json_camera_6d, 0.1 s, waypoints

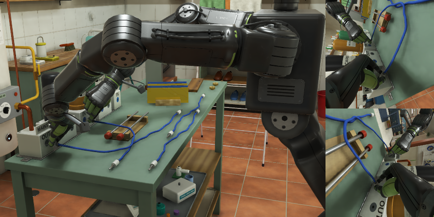R -256 35 1330, -51 77 38, -26 28 -92, 0, tips 16 35 124, 16 56 126, 6 45 63, -10 43 56, -22 42 51. L -332 100 1131, -52 74 42, -33 28 -90, 1, tips 17 -34 124, 16 -56 126, 6 -45 63, -10 -43 56, -22 -42 51. Base. Camera 474, -1 -96 -29
{"right": {"position": [-0.256, 0.035, 1.330], "rotation": [0.818, 0.572, -0.059, -0.264, 0.283, -0.922], "gripper": 0.000, "thumb": [0.016, 0.035, 0.124], "index": [0.016, 0.056, 0.126], "middle": [0.006, 0.045, 0.063], "ring": [-0.010, 0.043, 0.056], "little": [-0.022, 0.042, 0.051]}, "left": {"position": [-0.332, 0.100, 1.131], "rotation": [0.789, 0.606, -0.100, -0.330, 0.281, -0.901], "gripper": 0.001, "thumb": [0.017, -0.034, 0.124], "index": [0.016, -0.056, 0.126], "middle": [0.006, -0.045, 0.063], "ring": [-0.010, -0.043, 0.056], "little": [-0.022, -0.042, 0.051]}, "base": [0.000, 0.000, 0.000]}

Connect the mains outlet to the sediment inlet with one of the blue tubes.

{"right": {"position": [-0.264, 0.035, 1.334], "rotation": [0.815, 0.576, -0.056, -0.264, 0.284, -0.922], "gripper": 0.000, "thumb": [0.021, 0.073, 0.103], "index": [0.025, 0.018, 0.102], "middle": [0.006, 0.044, 0.064], "ring": [-0.010, 0.043, 0.055], "little": [-0.021, 0.041, 0.052]}, "left": {"position": [-0.346, 0.099, 1.134], "rotation": [0.786, 0.611, -0.094, -0.325, 0.280, -0.903], "gripper": 0.000, "thumb": [0.020, -0.071, 0.105], "index": [0.024, -0.019, 0.103], "middle": [0.006, -0.045, 0.062], "ring": [-0.010, -0.043, 0.056], "little": [-0.021, -0.042, 0.051]}, "base": [0.000, 0.001, 0.000]}
